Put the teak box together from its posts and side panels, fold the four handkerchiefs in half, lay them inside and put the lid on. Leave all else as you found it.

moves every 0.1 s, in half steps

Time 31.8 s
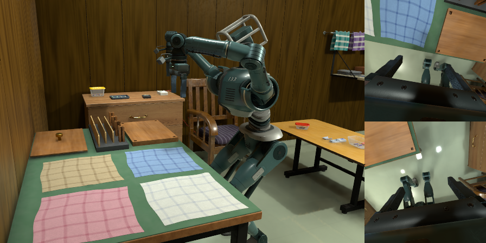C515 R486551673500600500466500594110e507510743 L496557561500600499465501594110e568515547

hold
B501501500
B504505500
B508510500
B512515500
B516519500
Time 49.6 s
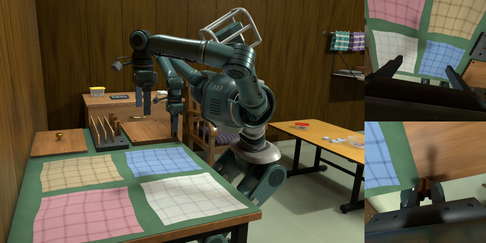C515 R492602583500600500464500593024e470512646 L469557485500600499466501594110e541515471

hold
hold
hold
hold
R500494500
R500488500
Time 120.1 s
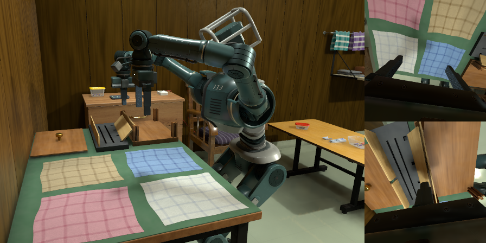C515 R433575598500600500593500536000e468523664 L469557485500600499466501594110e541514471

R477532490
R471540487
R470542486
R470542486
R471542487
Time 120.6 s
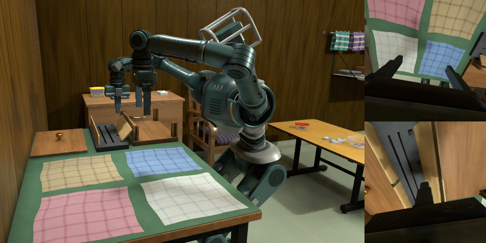C515 R425586595500600500593500536000e464527659 L469557485500600499466501594110e541514471

R471542487
R480544491500498500500
R488550494
R495552497e492514493
R499552498
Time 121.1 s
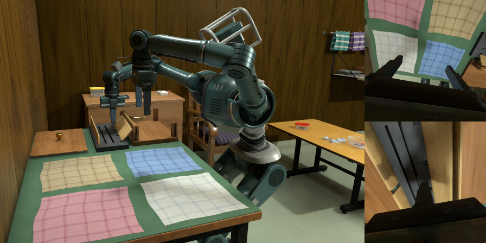C515 R420599592500600500593500537000e460533655 L469557485500600499466501594110e541514471

R500546500
R501538502
R501526502
R500516500
R500508500
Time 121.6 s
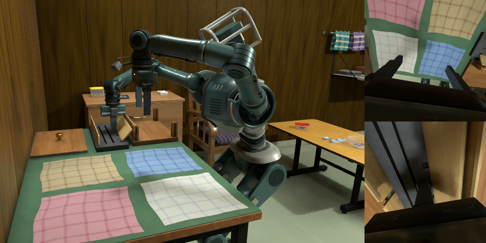C515 R420608592500600500593500537000e459536655 L469557485500600499466501594110e541514471

R500502500
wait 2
R500500500
R500504500
R500506500
R500508500
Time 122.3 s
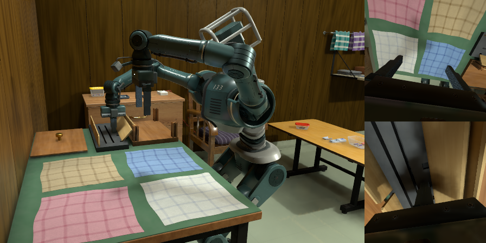C515 R420608592500600500593500537000e459537655 L469557485500600499466501594110e541514471

R500508500
R500500500
hold
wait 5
R503500500
R504498502
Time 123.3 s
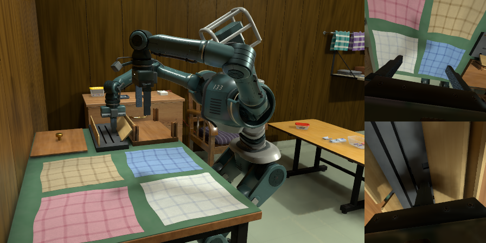C515 R420608592500600500593500537000e459537655 L469557485500600500466501594110e541514471

R507498502
R507498502
R507500502
R508500504
R508500504
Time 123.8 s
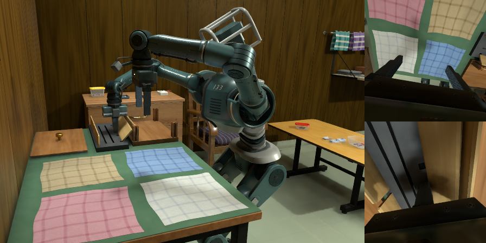C515 R422608593500600500593500537000e459536656 L469557485500600500466501594110e541514471

R508500504
R508500504
R508500504
R508502504
R508502504
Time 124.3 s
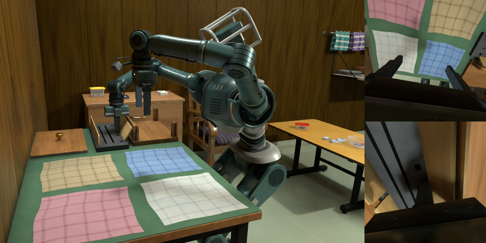C515 R424608594500600500593500537000e460536658 L469557485500600500466501594110e541514471

R508500504
R507500502
R506500501
R504500502
hold
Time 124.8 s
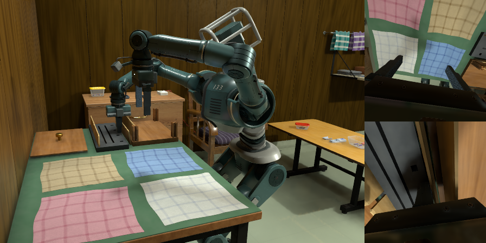C515 R426608595500600500593500537000e460536659 L469557485500600500466501594110e541514471

hold
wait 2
R502500499
hold
R503500500
hold
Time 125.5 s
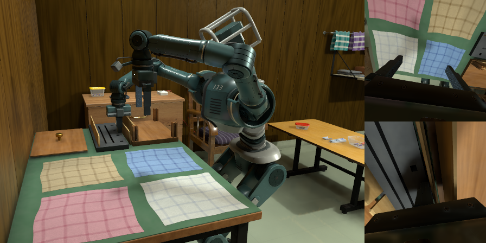C515 R427608595500600500593500537000e460536660 L469557485500600500466501594110e541514471

hold
hold
R503500500
hold
hold
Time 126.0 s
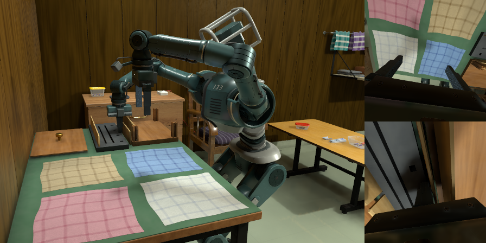C515 R427608595500600500593500537000e460536660 L469557485500600499466501594110e541514471

R501500502
hold
hold
hold
hold
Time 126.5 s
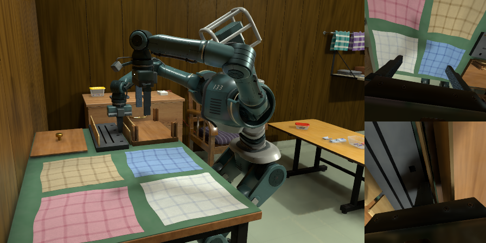C515 R427608595500600500593500537000e460536660 L469557485500600499466501594110e541514471

hold
hold
hold
hold
hold
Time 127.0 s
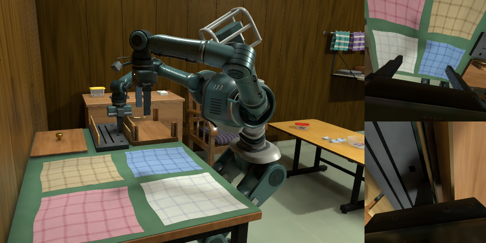C515 R427608595500600500593500537000e460536660 L469557485500600499466501594110e541514471

R499498498
R496496498
R493492498
R493486498502500499510
R496480498502500496507
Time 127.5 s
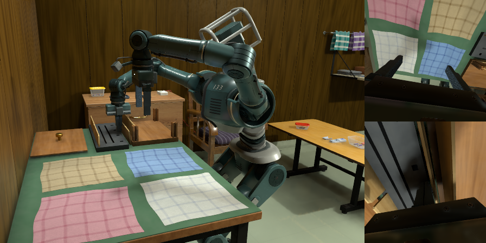C515 R426606595501600500593499537004e460535659 L469557485500600499466501594110e541514471

R500476500502500496508
R501474502502500496500
R500474500502500493503
R500474500502500493500
R500474500503500495503
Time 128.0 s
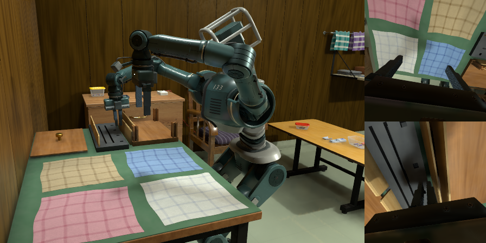C515 R426599595506600502593494537012e460533658 L469557485500600499466501594110e541514471

R501474502502500496500
R501474502502500496500
R503474503502500496500
R504476502502500496500
R508478504e506486501
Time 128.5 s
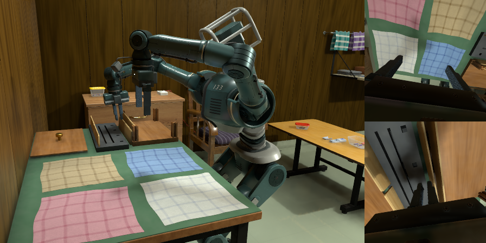C515 R427593595509599504593490537012e461531657 L469557485500600499466501594110e541514471

R514482504500500500503e508486507
R518492506e509492514
R519502508
R515510506
R508518504
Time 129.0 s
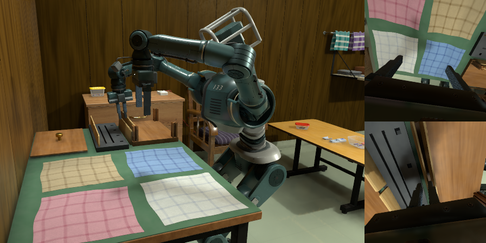C515 R431592597509600504593490537015e463529660 L469557485500600500466501594110e541514471

R504522502
R503520500
R501514502
R498510501
hold
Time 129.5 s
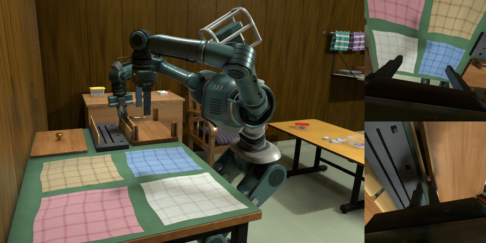C515 R431596597509599504593490537015e462531660 L469557485500600499466501594110e541514471

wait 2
R502500499
R503500500
R503502500
R503504500
R503506500
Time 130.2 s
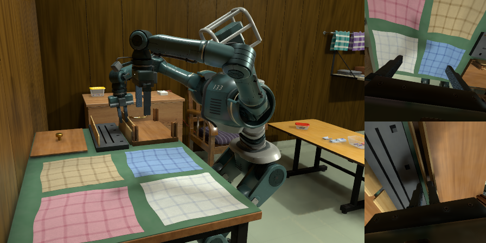C515 R432596597509599504593490537015e462531660 L469557485500600499466501594110e541514471

R501506502
R501508502
R500508500
R500506500
R497506500
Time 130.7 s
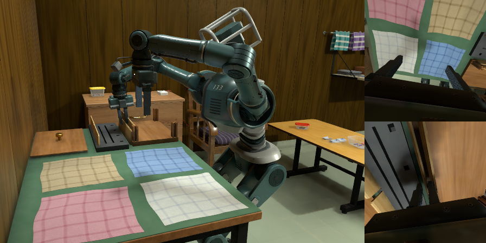C515 R432598597509599504593490537015e462532661 L469557485500600499466501594110e541514471

R497506500
R496506498
R499506498
R500506500
R500506500
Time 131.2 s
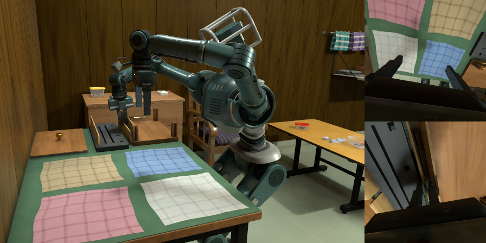C515 R431600597509599504593490537015e462533660 L469557485500600499466501594110e541514471

R500506500
R500506500
R500508500
R500508500
R500506500
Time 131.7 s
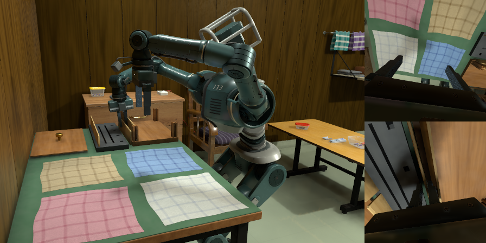C515 R431602597509599504593490537015e461534660 L469557485500600499466501594110e541514471

R500506500
R500506500
R500506500
R500506500
R500508500
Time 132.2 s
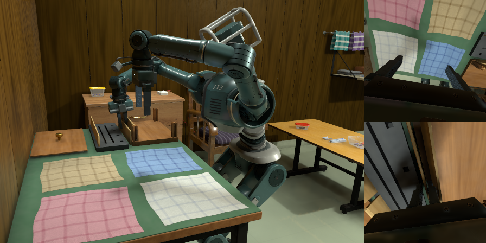C515 R431603597509599504593490537015e461534660 L469557485500600499466501594110e541514471

R500508500
R500506500
R500504500
hold
hold
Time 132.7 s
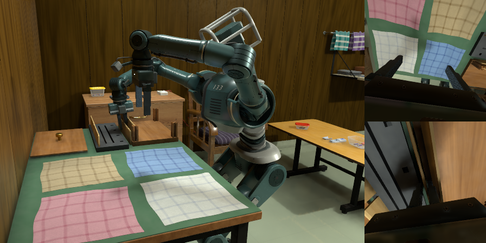C515 R431605597509599504593490537015e461535660 L469557485500600499466501594110e541514471

hold
R500502500498500501497
R500504500498498504500
R501504502498498507500
R500502500498500507500
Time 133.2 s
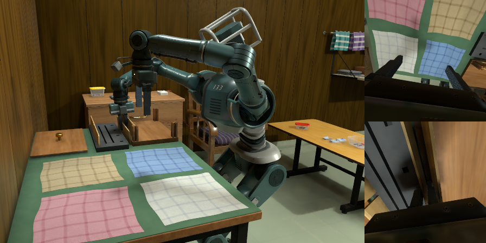C515 R431605597506600503593494537012e461535661 L469557485500600500466501594110e541514471

R500504500497500505500
R500508500498500507500
R500508500498500507503
R500506500497500505500e504494505
R500504500498500504497
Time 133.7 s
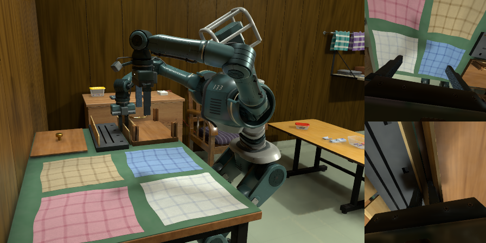C515 R431607597501600500593499537015e462535663 L469557485500600499466501594110e541514471

hold
R500502500
hold
hold
hold
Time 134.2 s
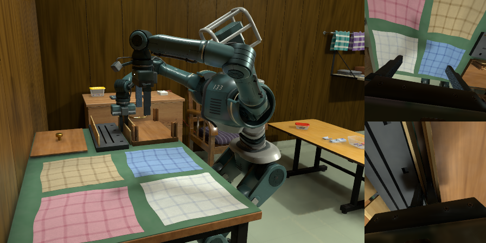C515 R431607597500600500593500537010e462534663 L469557485500600499466501594110e541514471

R500500500500500500490
hold
hold
hold
hold
